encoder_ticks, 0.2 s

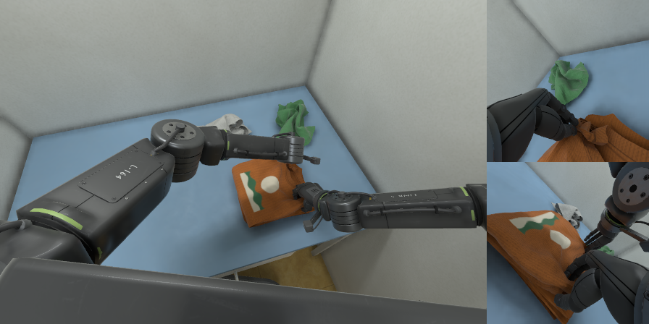R joints 71 51 -124 120 1 -46 90, 391 -145 865, 2 1 -100, 89 45 3, 28, tips 13 19 104, 18 60 105, 3 60 106, -11 60 102, -23 62 92. L joints 66 -5 -106 59 34 -57 87, 557 -103 865, 0 -1 -100, -100 6 0, 0, tips 10 -30 105, 20 -38 104, 2 -40 107, -10 -38 102, -23 -40 92. Torso joints 839. Base. Head 6 57. Camera 123 5 1495, 53 5 -84, 10 -100 0
2852,2628,633,3416,2059,1521,3068,28,13,19,104,18,60,105,3,60,106,-11,60,102,-23,62,92,2795,1991,839,2715,2431,1396,3043,0,10,-30,105,20,-38,104,2,-40,107,-10,-38,102,-23,-40,92,839,0,0,2048,2112,2701

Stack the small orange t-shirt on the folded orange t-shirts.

2850,2632,631,3419,2058,1521,3067,28,13,18,105,18,60,105,3,60,105,-11,60,102,-23,62,92,2795,1991,839,2715,2431,1396,3043,0,14,-50,99,17,-31,101,4,-34,103,-10,-38,102,-23,-40,92,839,0,0,2048,2112,2700
